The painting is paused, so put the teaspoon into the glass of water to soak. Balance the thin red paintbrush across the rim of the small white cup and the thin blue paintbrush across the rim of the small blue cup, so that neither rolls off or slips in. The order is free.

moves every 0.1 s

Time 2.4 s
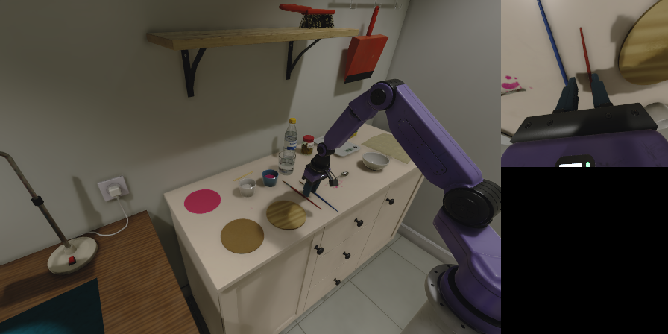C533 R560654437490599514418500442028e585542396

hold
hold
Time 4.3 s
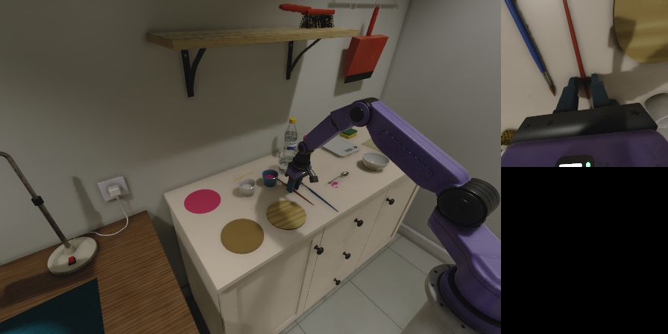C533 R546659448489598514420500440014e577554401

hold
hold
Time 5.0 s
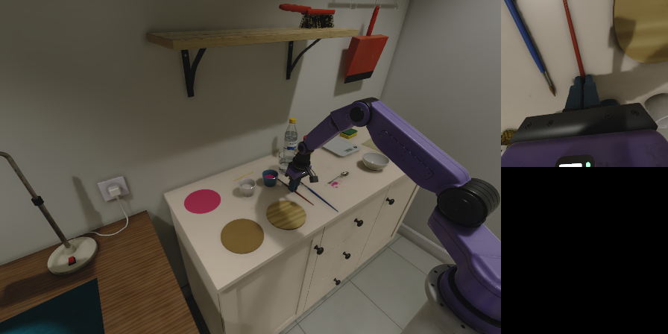C533 R546659448489598514420500440007e577554401

R500480500
R499468499
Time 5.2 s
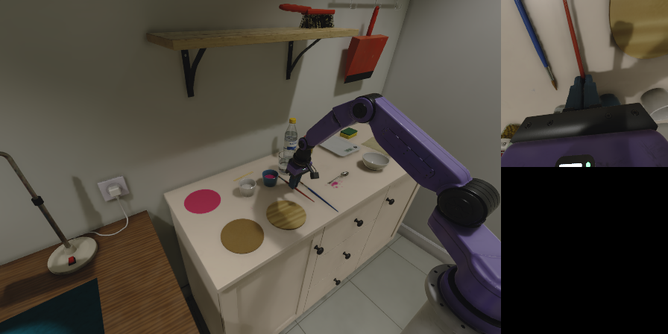C533 R546653448489598514420500440007e577551400

R497459500
R493453500
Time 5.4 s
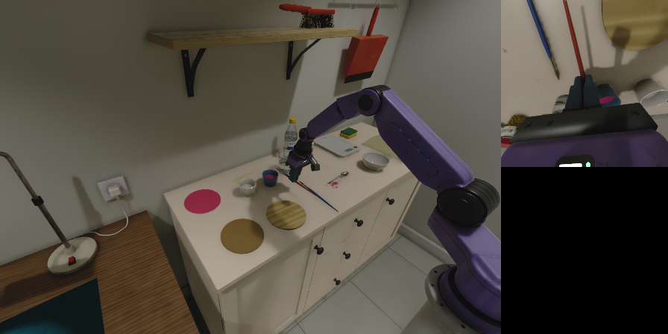C533 R545643448489598514420500440007e578546397

R490452499
R484454498
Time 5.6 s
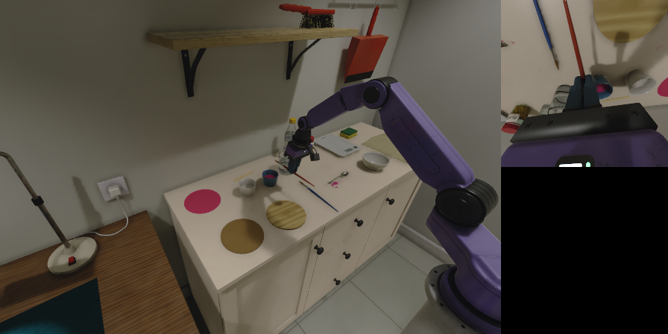C533 R542632448489598514420500440007e579540394

R478457498
R469463498
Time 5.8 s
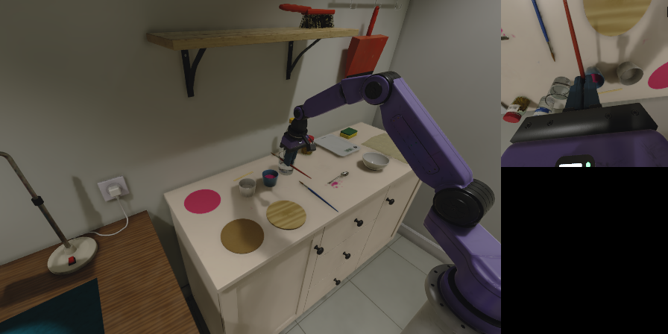C533 R537623447489598514420500440007e578536391

R462471497
R456484496
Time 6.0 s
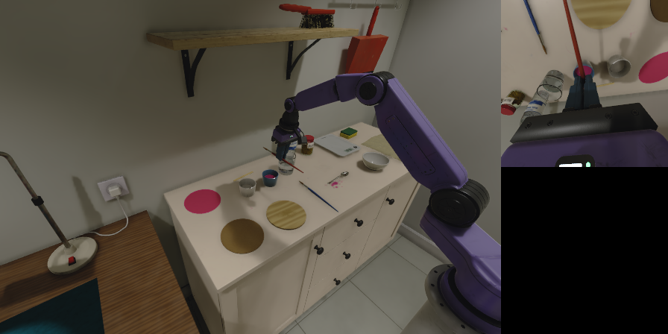C533 R527618447489598514420500440007e573536389

R452495496
R451505495
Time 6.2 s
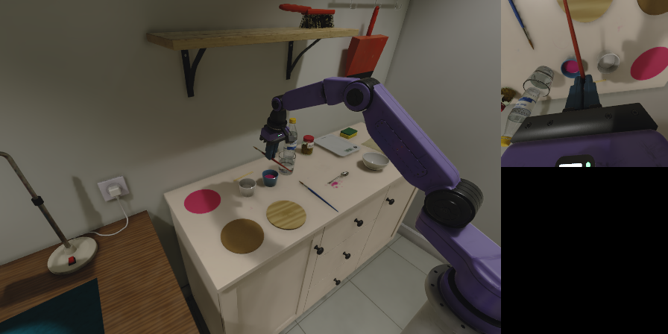C533 R517617446489599513420500440007e566539389

R453514496
R460526497
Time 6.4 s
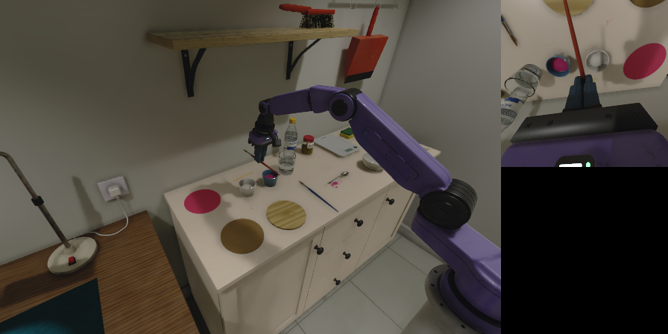C533 R507621445489599513420500440007e559545389

R467535497e475537503
R478539498
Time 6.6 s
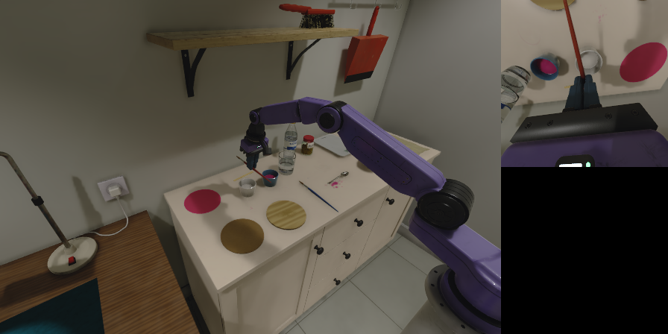C533 R500630444490599513420500440007e553554390

R488538499
R495530500
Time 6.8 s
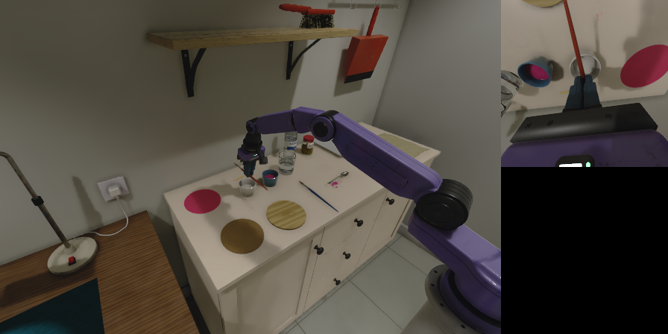C533 R498638444490599513420500440007e550560391

R499520500
R500509501
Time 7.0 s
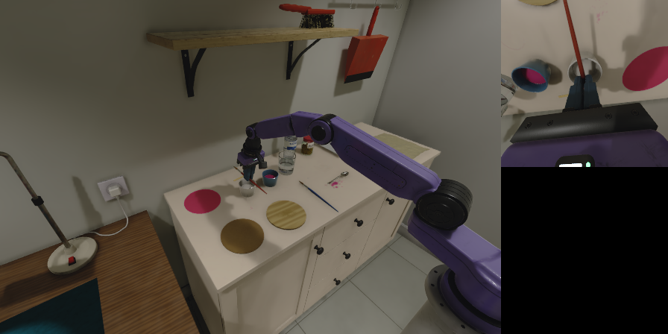C533 R498641444489599514420500440007e549562391

R500503500
hold
hold
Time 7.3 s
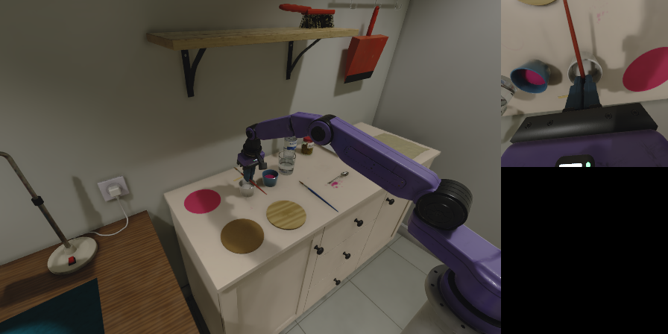C533 R498642444489598514420500440007e549563391

R499506500
R499512500
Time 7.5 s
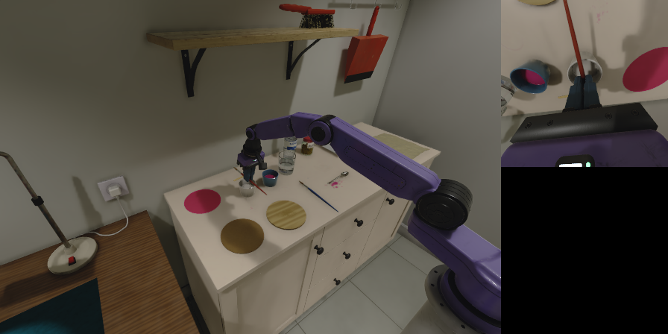C533 R498643444489598514420500440007e549563391

R499512500
R499509500500500500521
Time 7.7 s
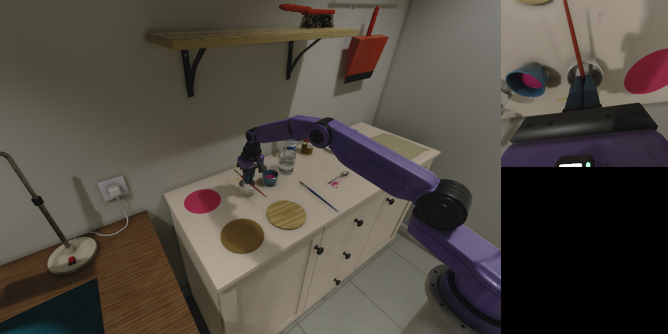C533 R498645444489598514420500440007e549565391

R500505499
hold
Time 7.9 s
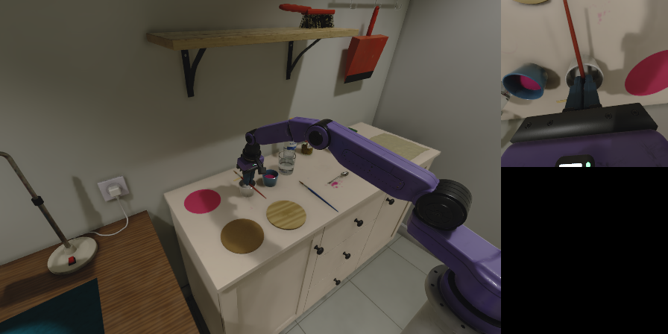C533 R498646444489598514420500440007e548566391

hold
hold
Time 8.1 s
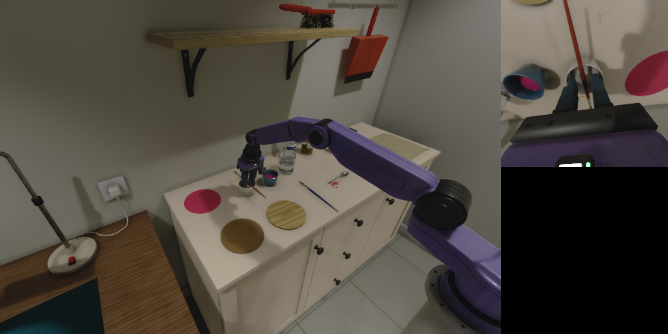C533 R498647444489598514420500440028e548566391

hold
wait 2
R500491500
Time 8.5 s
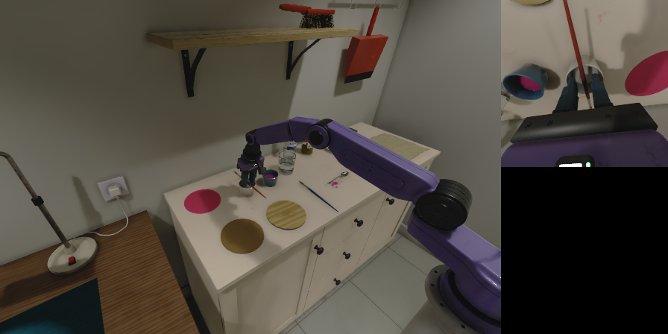C533 R498646444489598514420500440028e548566391

R503482500
R516479500500501499500
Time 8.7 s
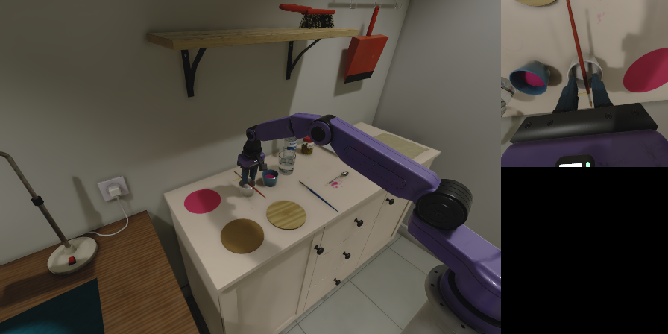C533 R499642444489598514420500440028e549563391

R531482499500502499500
R542491499500502500500
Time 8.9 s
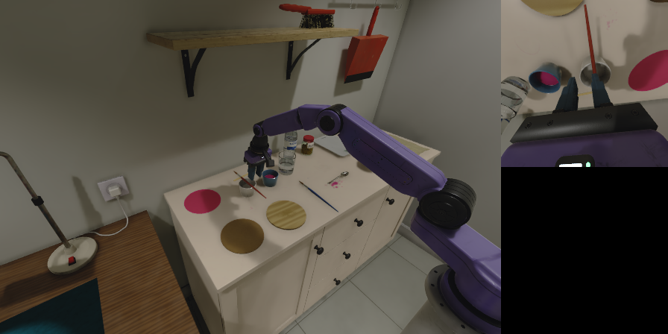C533 R507638444490598514419500441028e554556391

R547501498500502500500
R550506498500502500500
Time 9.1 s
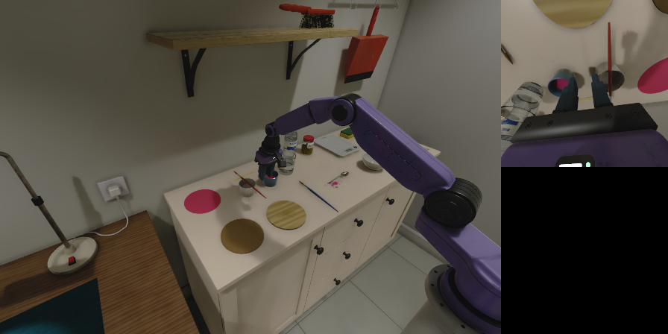C533 R518639443490598515418500443028e560549391

R550506497
R550506498500502500500e532486502
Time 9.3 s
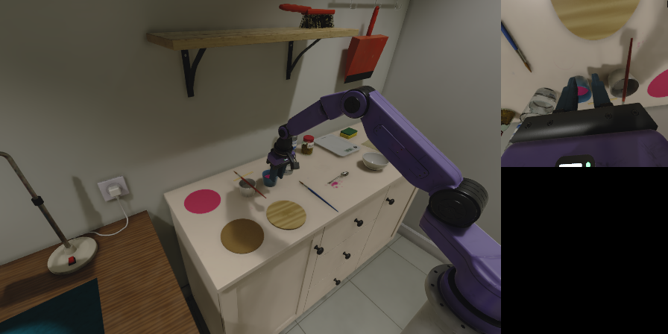C533 R529640443490598515418500443028e567545392

R549506498
R550506498499502500500
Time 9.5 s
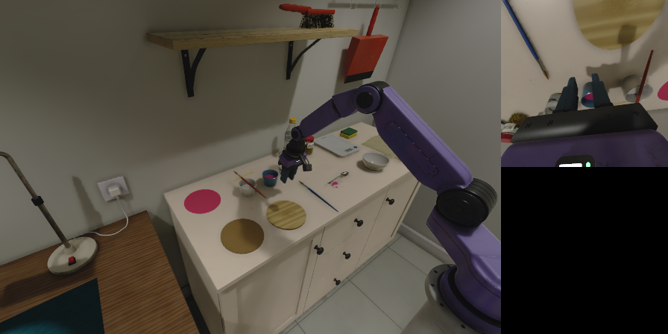C533 R540642442490598515417500445028e574542392

R549506497
R550506498500502499500
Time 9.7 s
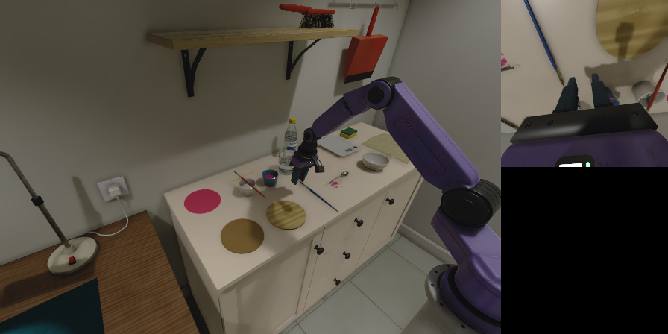C533 R551643442490598515416500446028e581540393

R549507498500502499500
R543513498500502500500
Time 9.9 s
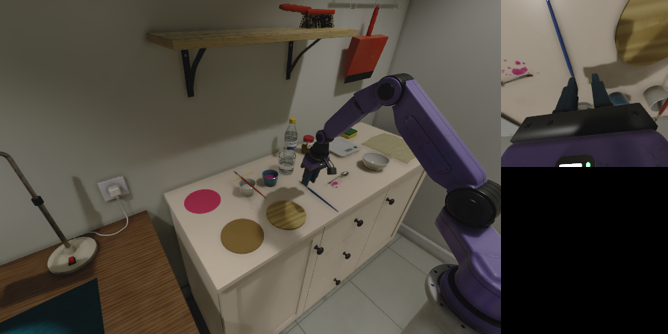C533 R562645441491598515415500447028e587538394

R534518499500502500500
R520519499
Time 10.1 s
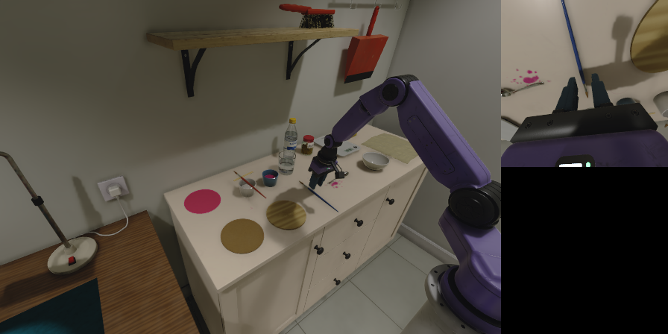C533 R568649441491598515415500448028e591539395

R507516500
R501510500
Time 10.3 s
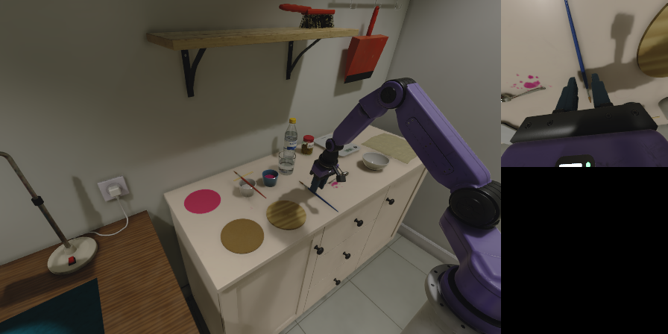C533 R569652441491598515415500448028e591541397

R500503500
hold
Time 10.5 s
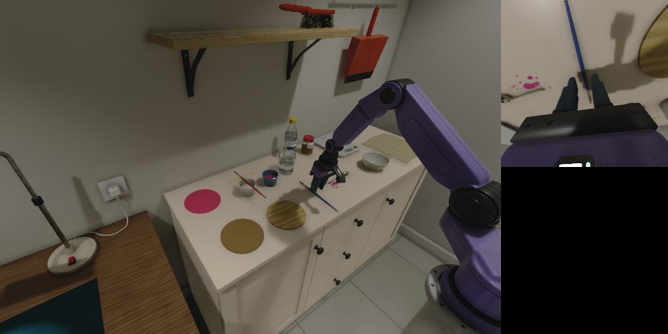C533 R569653441491598515415500448028e591542397

hold
R500507500500499500500
R501514500
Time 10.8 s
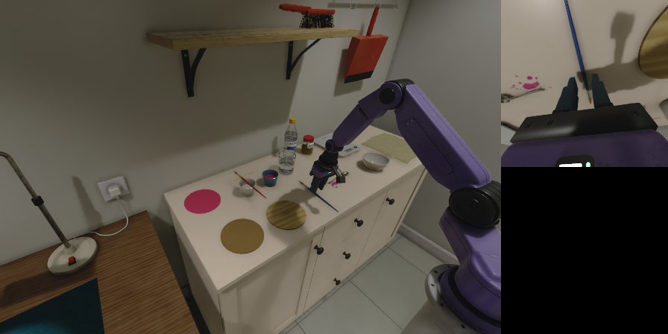C533 R569653441491598515415500448028e591542398

R501515500500499500500
R500512500
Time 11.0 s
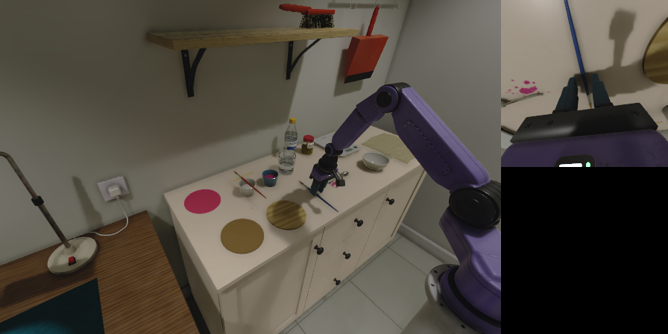C533 R569657441491598515415500447028e591545399

R500507500
hold
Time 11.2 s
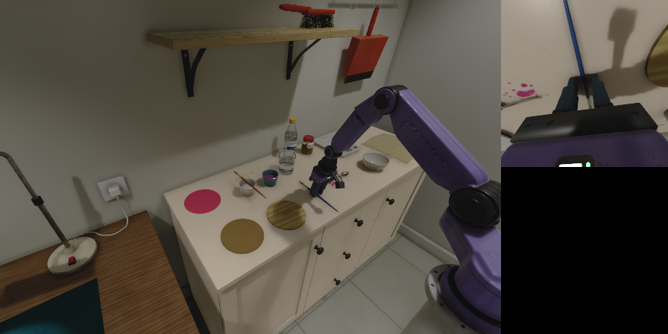C533 R569659441491598515415500447028e590546400

hold
R500499500500500500478
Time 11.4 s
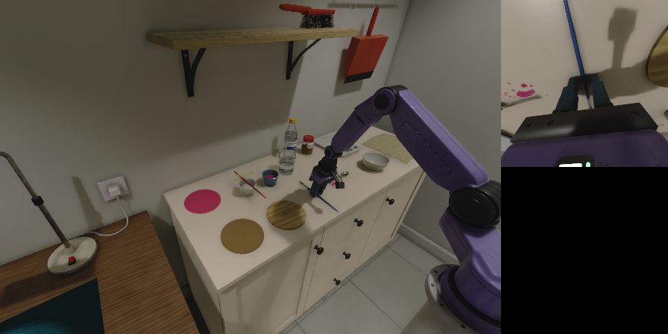C533 R569659441491598515415500447028e590546400

hold
hold
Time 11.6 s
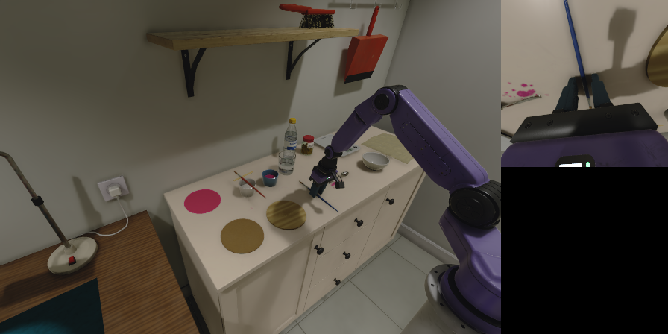C533 R569659441491598515415500447026e590546400

hold
hold
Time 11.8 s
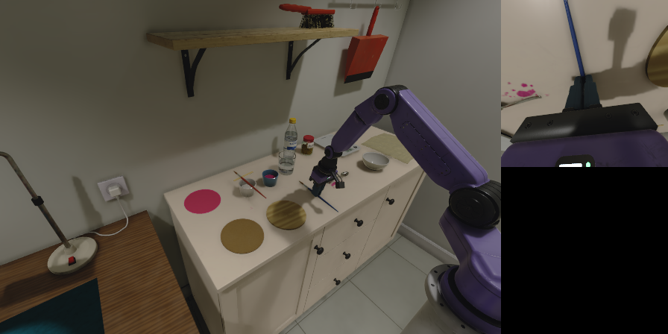C533 R569659441491598515415500447007e590546400

hold
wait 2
R500491500
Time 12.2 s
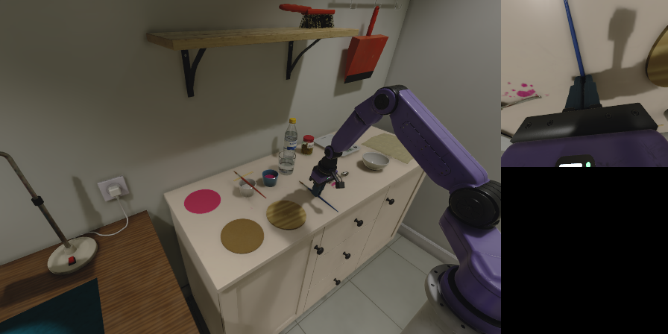C533 R569659441491598515415500447007e590546400

R499480500
R495468502
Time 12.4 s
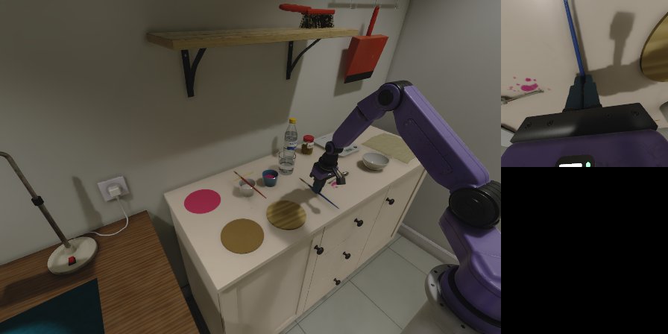C533 R569655441491598515415500447007e591543398

R490459504
R482458508
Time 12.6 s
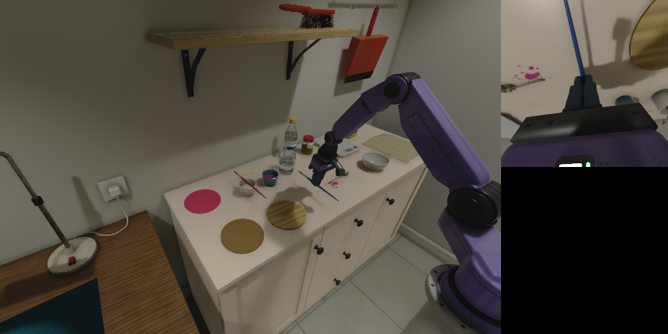C533 R566643442491598515415500447007e591537395

R472463512
R463472515
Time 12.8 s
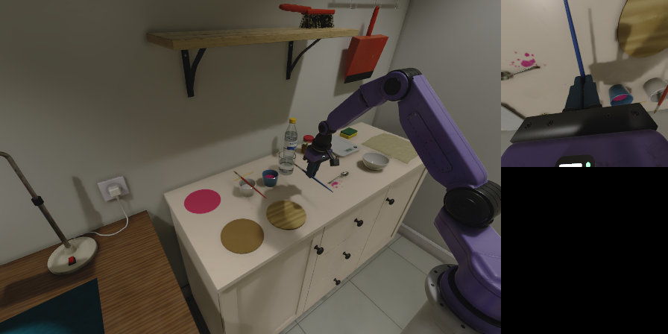C533 R559636445491598515415500447007e589535393

R458480518
R455489519
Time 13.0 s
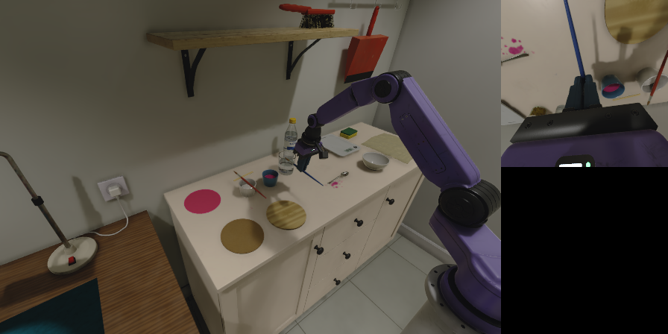C533 R549632449491598515415500447007e584536393

R453495520
R452500520
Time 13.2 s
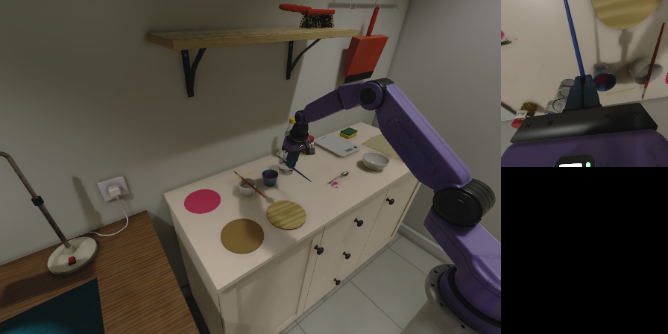C533 R542631453491599515415500447007e578541395

R454504520
R461513517
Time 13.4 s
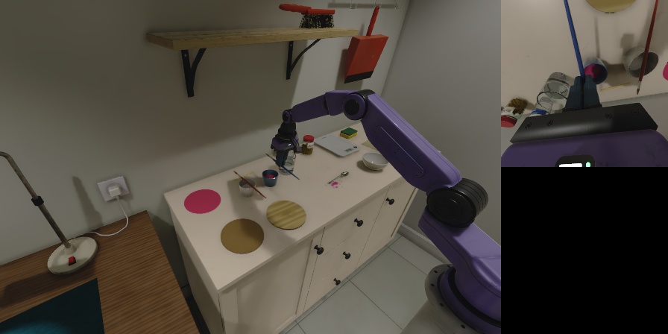C533 R529633458491599514415500447007e570548397

R470521513
R483522508
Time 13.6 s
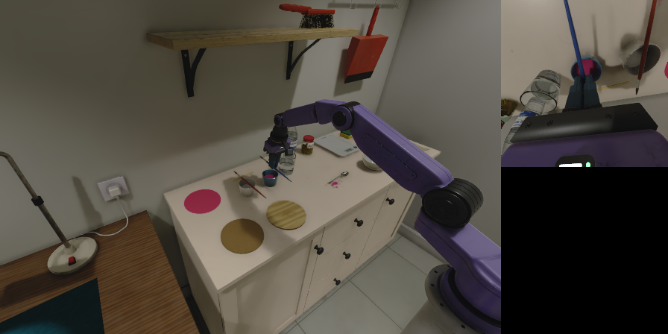C533 R523638460491599514415500447007e565557399

R494518503e497519504
R499509501
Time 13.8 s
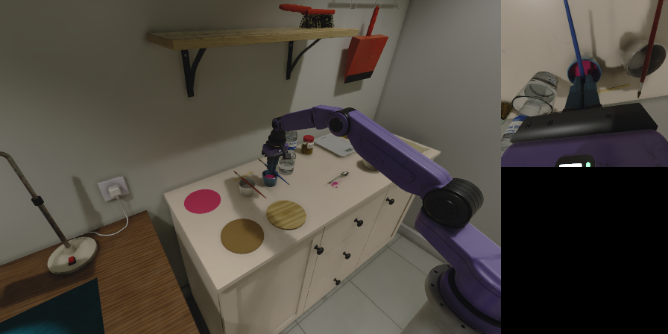C533 R523642460491599514415500447007e564561400

hold
R500500500
hold
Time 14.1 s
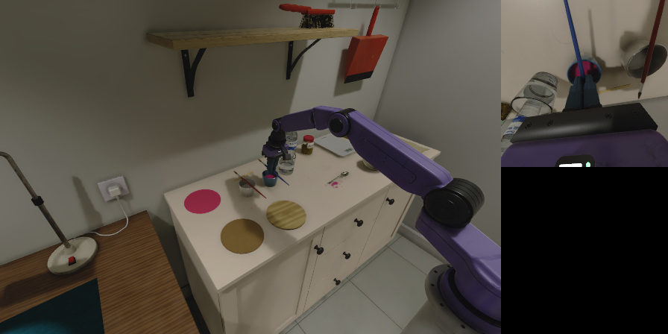C533 R523642460491598515415500447007e564562400

R500501500
R500506500
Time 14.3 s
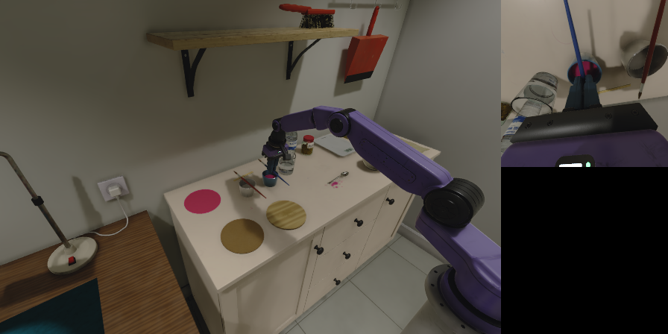C533 R523642460491598515415500447007e564562400

R500511501
R500511501
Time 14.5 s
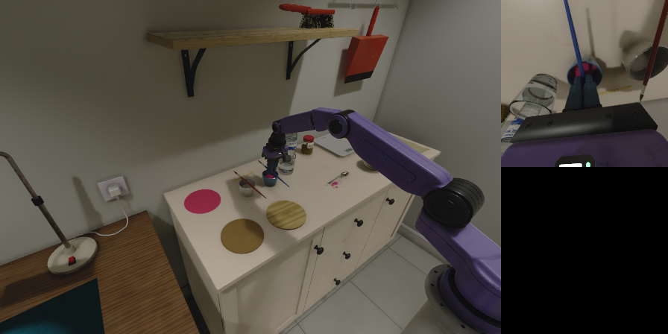C533 R523644460491598515415500447007e564563400

R500509500500500500521
R500505500
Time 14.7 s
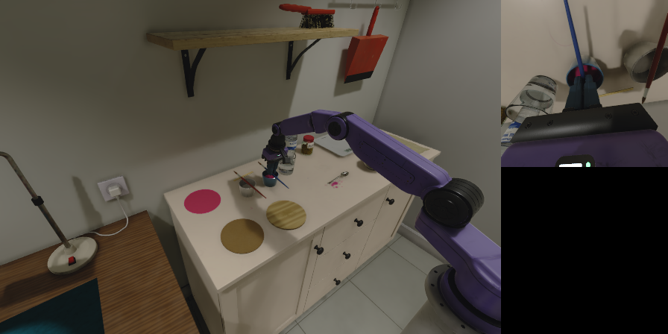C533 R523646460491598515415500447007e564565401

hold
hold
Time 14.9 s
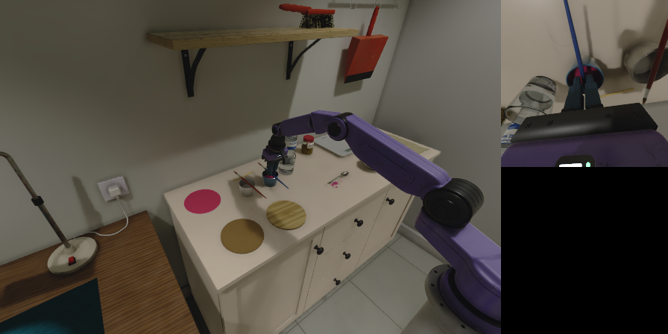C533 R523646461491598515415500447025e564565401

hold
hold
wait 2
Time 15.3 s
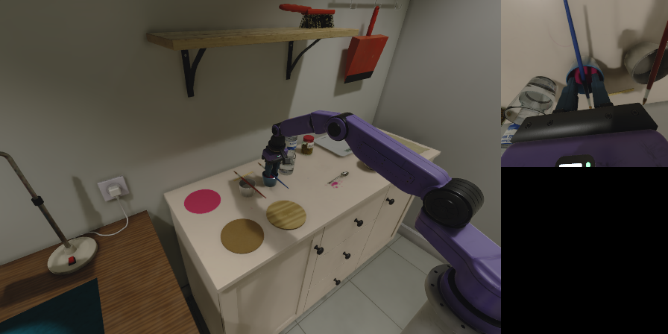C533 R523647460491598515415500447028e564565401

R500492500500499500500
R501484500500497499504
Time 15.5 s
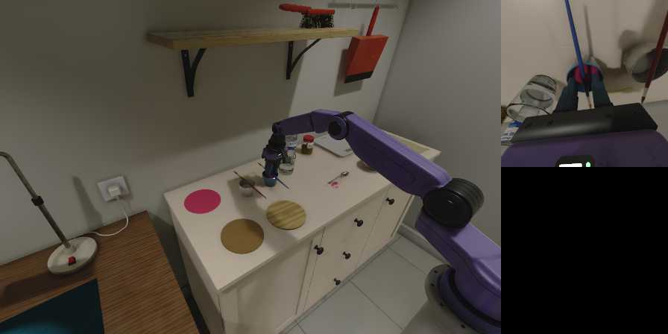C533 R523644460491598515416500446028e564564401

R505482500499492496500
R510484500498487494500
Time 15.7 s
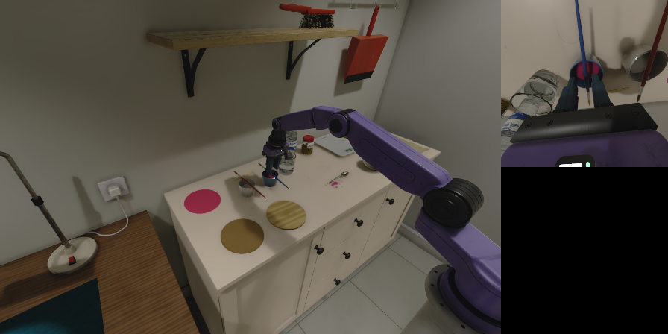C533 R524640460494599513420503439028e564562400

R517488500498485493500
R523493501499484493500
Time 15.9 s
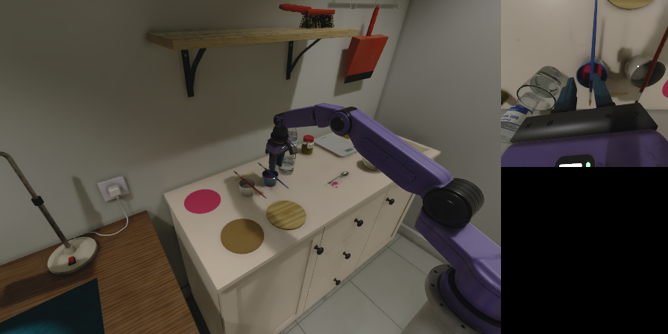C533 R529638460497599511428506430032e565561401

R528499502498484493500
R531502501498483493500
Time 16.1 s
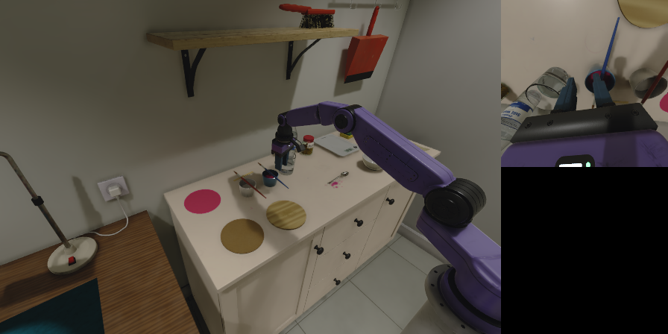C533 R535638461501600510438508422032e568559401

R532503501498484493500
R533503502499484493500
